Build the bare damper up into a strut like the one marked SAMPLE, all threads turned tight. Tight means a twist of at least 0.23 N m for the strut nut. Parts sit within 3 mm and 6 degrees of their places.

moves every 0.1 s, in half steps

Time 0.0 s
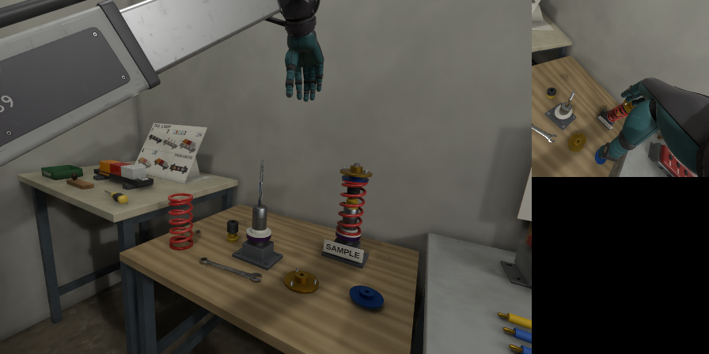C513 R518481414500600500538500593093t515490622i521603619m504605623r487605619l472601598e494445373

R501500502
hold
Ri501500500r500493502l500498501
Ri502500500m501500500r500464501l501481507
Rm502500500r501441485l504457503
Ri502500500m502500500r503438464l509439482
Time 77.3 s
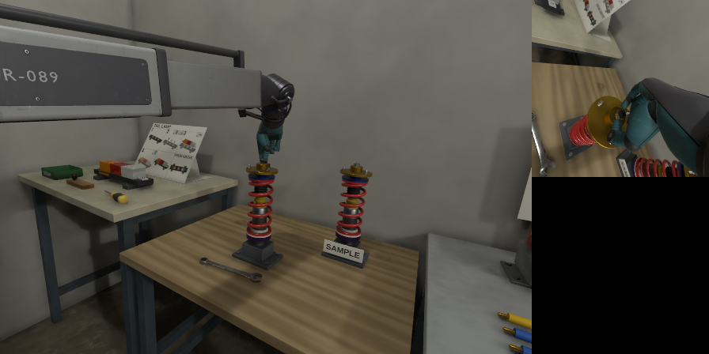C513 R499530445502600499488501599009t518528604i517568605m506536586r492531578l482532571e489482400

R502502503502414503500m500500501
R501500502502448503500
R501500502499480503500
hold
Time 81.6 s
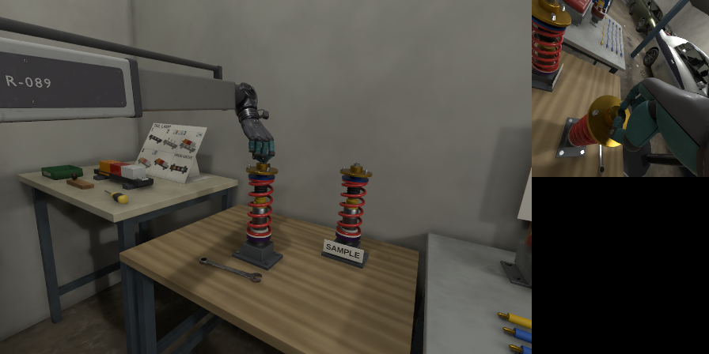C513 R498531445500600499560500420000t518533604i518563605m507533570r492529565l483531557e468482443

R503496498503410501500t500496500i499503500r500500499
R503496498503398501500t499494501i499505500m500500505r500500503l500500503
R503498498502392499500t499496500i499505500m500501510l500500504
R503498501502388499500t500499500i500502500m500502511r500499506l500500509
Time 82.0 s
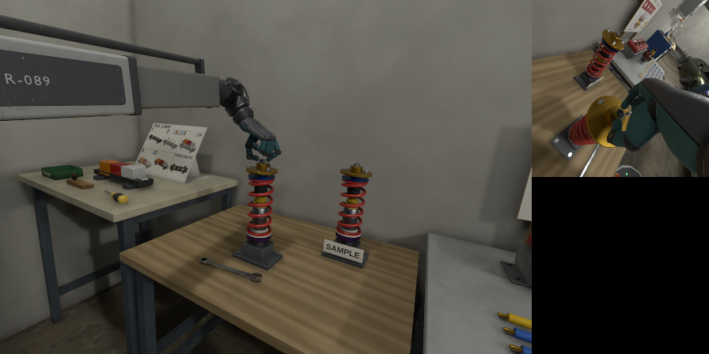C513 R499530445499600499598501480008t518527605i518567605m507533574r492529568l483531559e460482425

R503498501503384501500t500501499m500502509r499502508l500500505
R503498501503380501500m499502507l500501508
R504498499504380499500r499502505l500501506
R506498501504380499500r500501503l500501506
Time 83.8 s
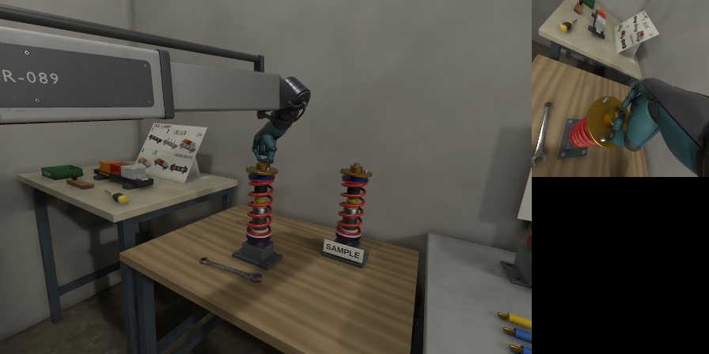C513 R499531446500600501449499586007t518530604i518567605m506536587r491531578l482532570e500482405

hold
Rt500503500i501495499
Rt500498500i501496499
Rt500496500i501496500
Rt500499499i500499499
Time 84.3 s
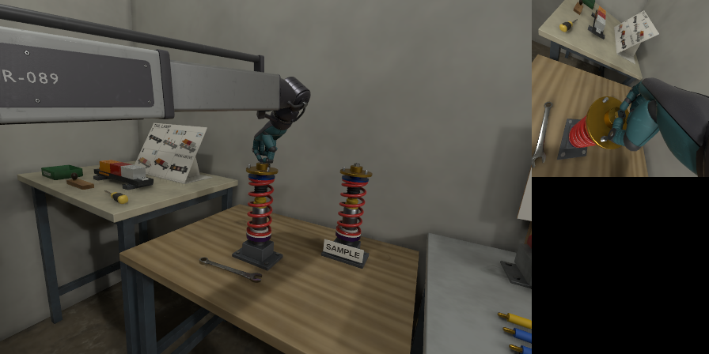C513 R499531446500600501449499586003t518531604i519562604m506536587r491531578l482532570e500482405

Rt500503498i500497498m500499497r500499497l501500498
R502500499t501507497i501495496m500498496r500499496l501499496
Rm500498496l502499496
R502500499500518500500t500506498i501493497m500498496r500499496l502499496
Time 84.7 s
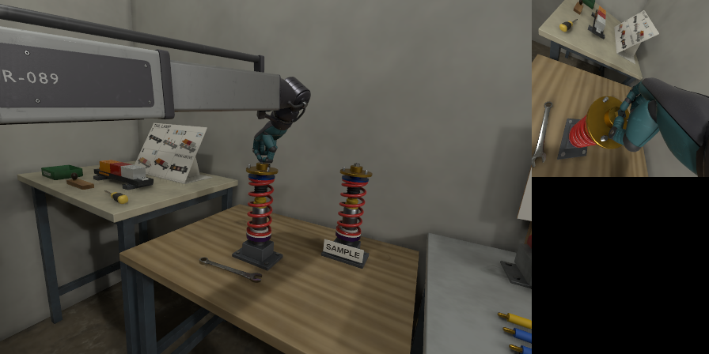C513 R500531446500600500450500587000t518533603i519561603m506535583r492530575l483531566e500482405

R502500499497554499500m500498496r500499496l502500496
R502500499497582499500m500499496r500499496l501499496
R502500499500596500500m500499496r500499496l501499496
R501502497500604500500m500499496r500499496l500499496
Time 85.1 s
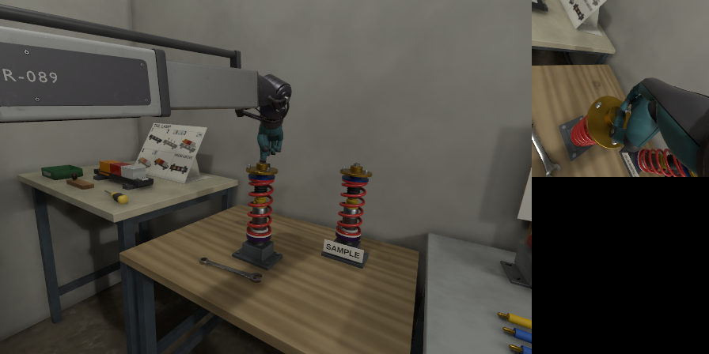C513 R500531445499600499500501600000t518534604i518561604m506533579r492529571l484530562e488482399

R499502498499610498500m500499496r500499496
R500502500499614496500m500499496r500499496
R500502500499618496500m501499496r500500496l500501499
R500502500499618498500
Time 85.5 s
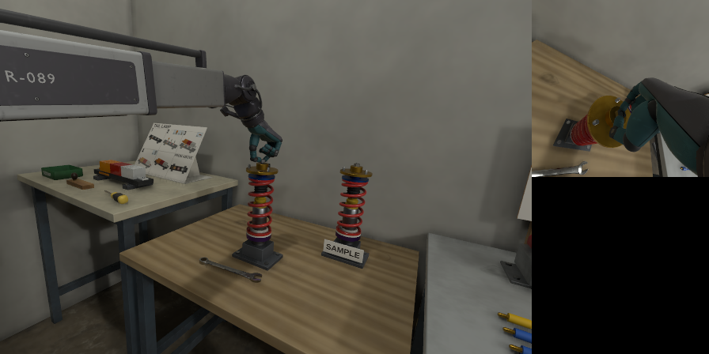C513 R499531445498600500581501559000t518534603i518561604m507532573r492528567l483530558e468482403

R500502500499620498500m500500497r500500496l500501499
R500500500498618497500
R500500500498616497500
R500502500496614498500m500501498r500501497
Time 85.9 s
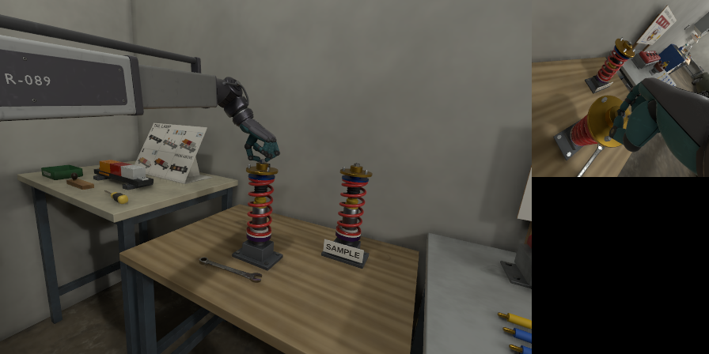C513 R499531445499600502597501477000t518534604i518561604m507532571r492528565l483531557e460482422

R499502503497608499500
R499500503497602499500
R501500502496594501500
R501500502497570502500
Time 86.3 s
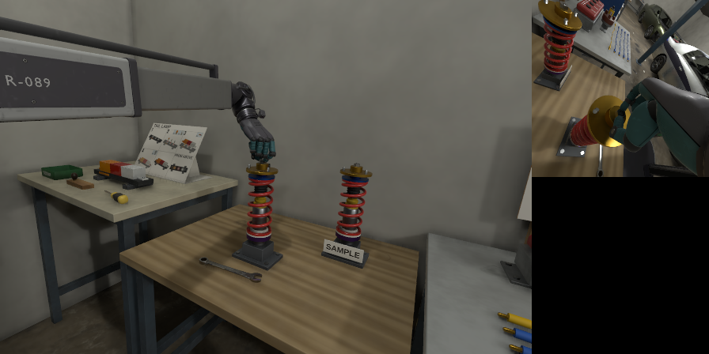C513 R498531445501600501559501419000t517534604i518561604m507533570r492529564l483531556e467482441

R500500500497534502500
R500500500498510501500
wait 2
Rt500502498i501496498r500500499
Rt501500500i500499500r500499500l501500500
Rt500499500i500501500r499500500l499500500
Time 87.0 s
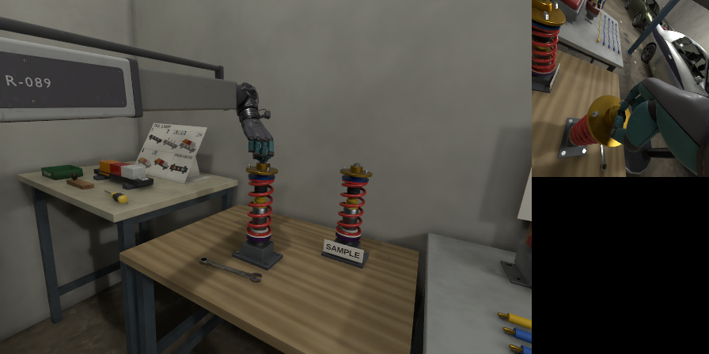C513 R498531445500600501551500414000t518534604i518562605m507533570r492529564l483531556e470482445

R502500499500494500500r500500499l499500500
R502500499500464500500t500498500i500501500r500501500l500500501
R502498499500430500500t500498500i500501500l501500500
R503496498500410500500t500494502i499505501m500500501r500500501l501500501
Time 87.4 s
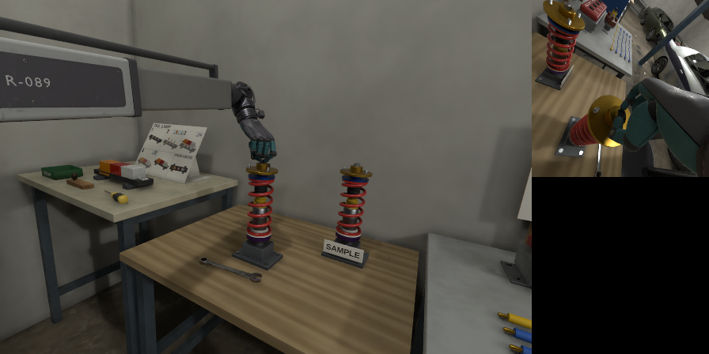C513 R498531445500600500572501430001t518532604i518564605m507533570r492529564l482531557e465482439

R503498498500400500500t500496500i499505500m500501508r500500503l500500506
R503498498502392499500m500502509r500499507l500500508
R503498498502388499500i500501500m500502509r499501510l500501510
R503498498502384499500i500499500l500501505
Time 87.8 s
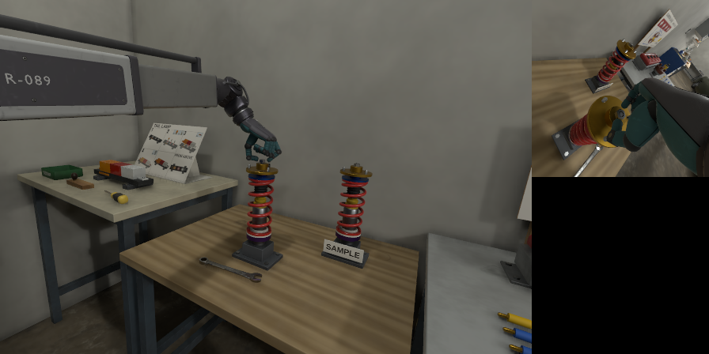C513 R499530445499600499600501501008t518528604i517569605m507534578r492529571l482531564e460482419

R504498499503382501500m499501503r499502505l500502504
R506498501503380501500m499501503r500501503l500501502
R506498501503380501500m500501503l500501502
R506498501504384502500m500501503r500501502l500500502
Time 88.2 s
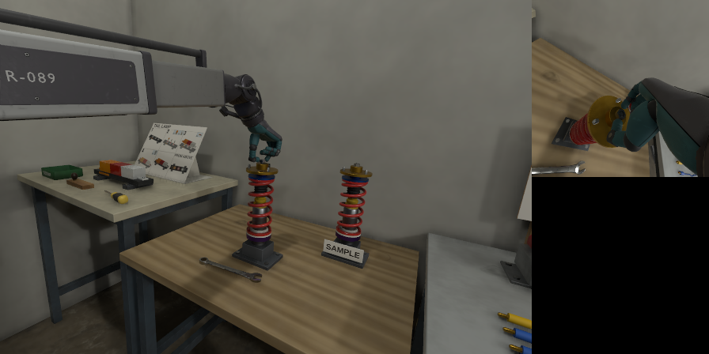C513 R499530445500600498571502570009t518528604i518568605m506535582r492531576l482532567e470482402

R504498502504386502500m500501503l500500503
R502500503504390502500
R502500503504394502500m500501502
R502500503502402503500m500500502
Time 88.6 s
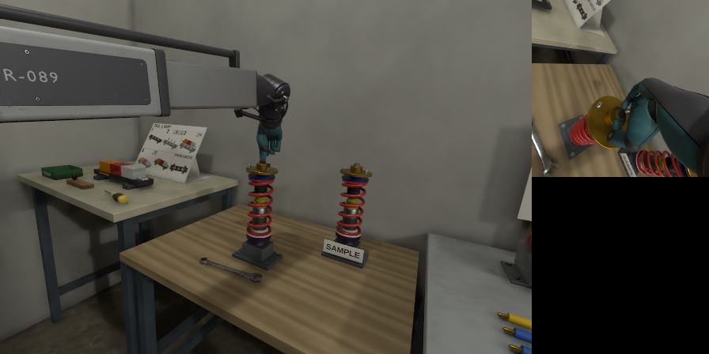C513 R499530445502600499488501599009t518528604i518568605m506536585r491532578l482532570e489482400

R502502503502414503500m500500502
R503502501502448503500
R503500501499480503500
R500500500499496503500
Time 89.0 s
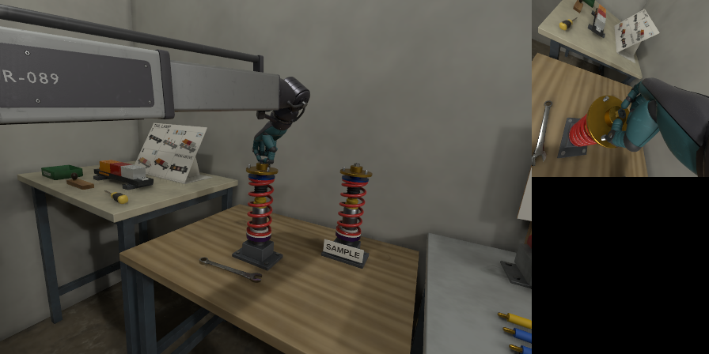C513 R500531445501600500449500586009t518528604i518568605m506536587r491532578l482532570e500482405

hold
hold
Rt499502500i500498500
Rt500505500i501495499
hold
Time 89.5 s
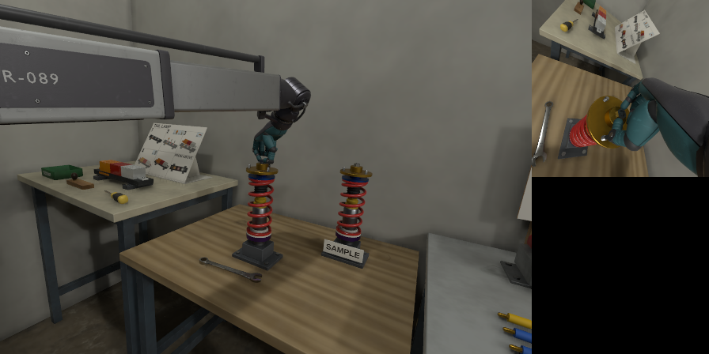C513 R499531445500600500449500586005t518531604i518565605m506536587r491532578l482532570e500483406

Ri501495499
Rt500502500i501495499
Ri499500500
Rt500499499i500498499r500500499
Rt500502498i500496498m500499497r500499496l501499498
R501500502500506500500t500504497i501493496m500498496l501499496
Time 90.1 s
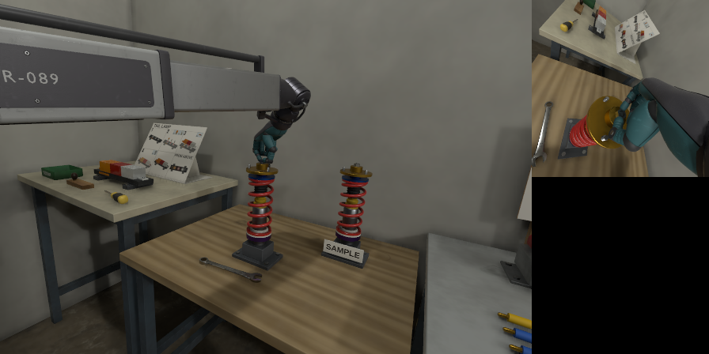C513 R499531446500600500449500586001t518533603i518562604m506536585r492531577l482532569e500483406

R502500499500536500500i501494497m500498496r500499496l502499496
R502500499499570498500t500506498i501492497m500498496r500499496l502500496
R501500497499590498500m500498496r500499496l502500496
R501500497500600500500m500499496r500499496l501499496
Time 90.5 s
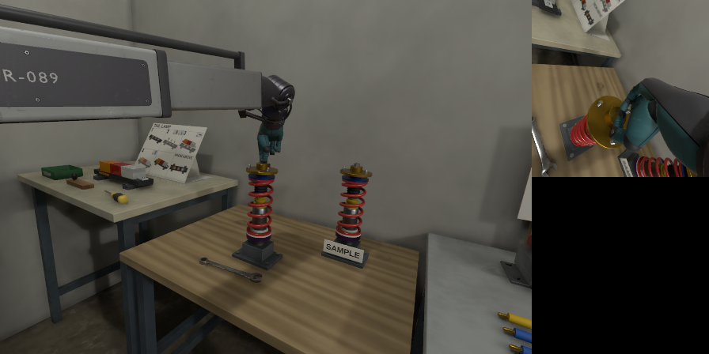C513 R500531445500600499499501600000t518534604i518561605m507533580r492530573l484531563e490483400

R501500497500608500500m500499496r500499496l501499496
R501502497499612498500m500499496r500499496l500499496
R499502498498616497500i502492496m500499496r500499496
R499500498498618497500m500499496r500499496
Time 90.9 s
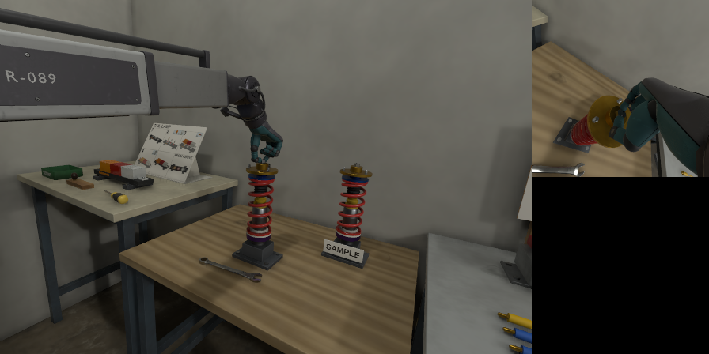C513 R499531445498600499566502575000t518534604i518561605m507532576r492529569l484530559e471482402

R500500500499620496500m500499496r500499496l500501498
R500502500499620496500
R500502500498618497500m500500497r500500497
R498500501497614499500
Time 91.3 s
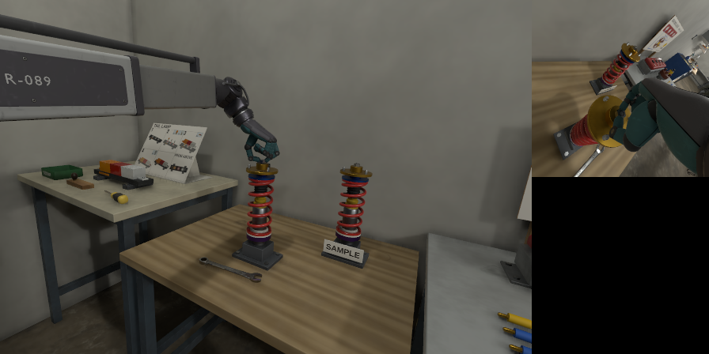C513 R499531445499600501599501488000t518534604i519561605m507531572r492528565l483531557e460483419

R499500503497610499500
R499500503497606499500m500501498r500501498
R499500503496598501500
R501500502496586501500
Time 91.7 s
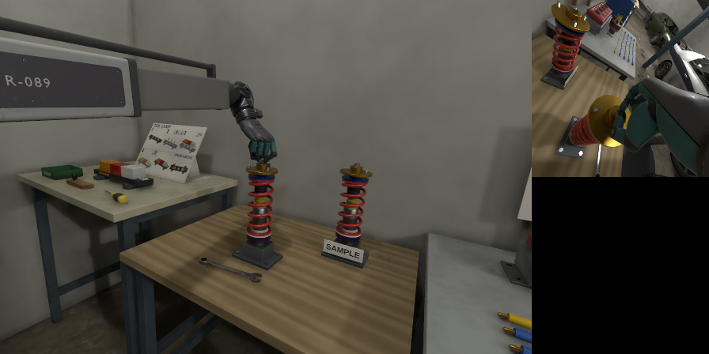C513 R498531445500600501564501423000t517534604i519561605m507532570r492529565l483531557e465482439

R501500502496554501500
R501500502498520501500
hold
hold
Rt501503498i500496498
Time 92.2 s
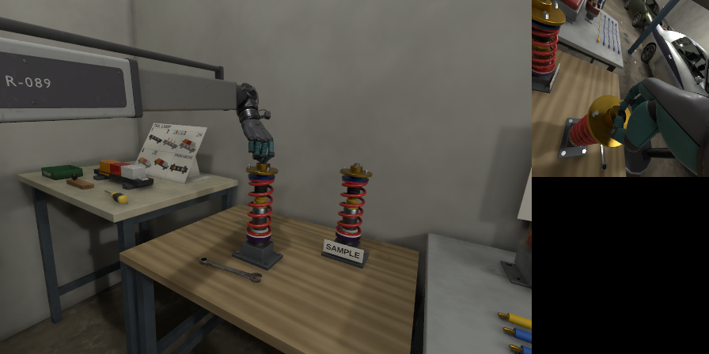C513 R498531445500600500551500414000t517534604i519561605m507532569r492529564l483531557e470482445

Rt499500500i500501500r500499500
Rt500499500r500499500
R500500500500494500500r500500499
R502500499500464500500t500498500i500501500r500501500
R503498498500430500500t500498500
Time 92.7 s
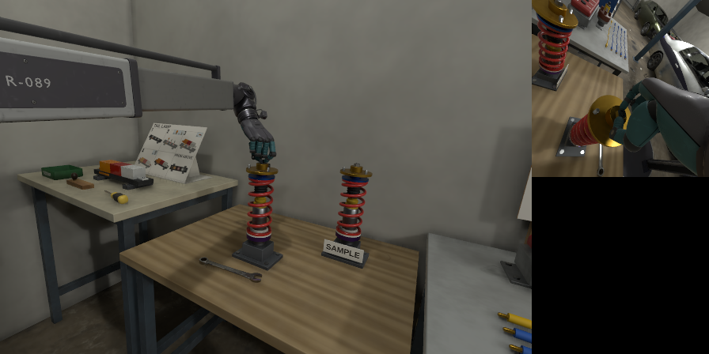C513 R499531445500600500560500420000t517533604i519563605m507532569r492529565l483531557e468482443

R502496496500410500500t500496500i500503500
R502496496500400500500i500503500
R503498498500392500500t500498500i500502500r500500499
R504498499502388499500i499501500m500501508r499500504l500500506
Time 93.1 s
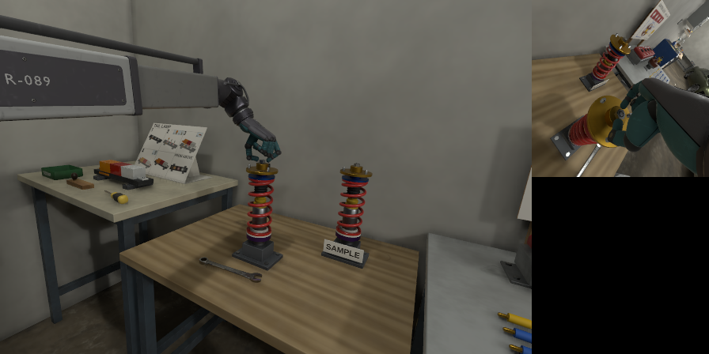C513 R499530445499600499598501480005t517529604i519566605m507532569r493529565l483531557e460482425

R504498499503384501500m500501511r499501507l500500505
R503498501503382501500m500503512r499501505l499501509
R504498499503380501500m500503509r500501503l500501505
R504498499504380499500m500503507r500501503
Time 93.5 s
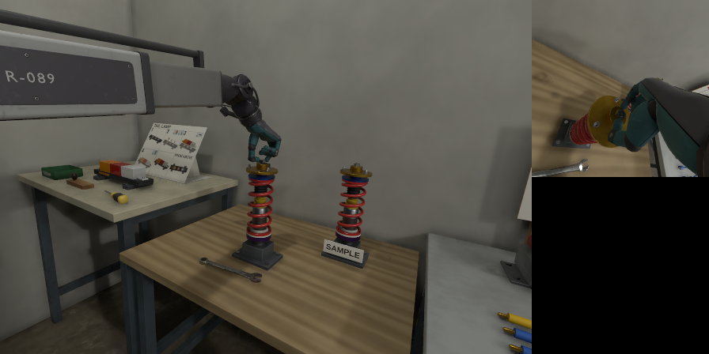C513 R499530445500600498571502570007t517529604i518567605m507535583r492530572l482531565e466482405

R506498501506384501500r500501503l500501502
R504500502504386502500r499501503l500501502
R502500503504390502500r499501503l500501502
R502500503502394503500l500501502
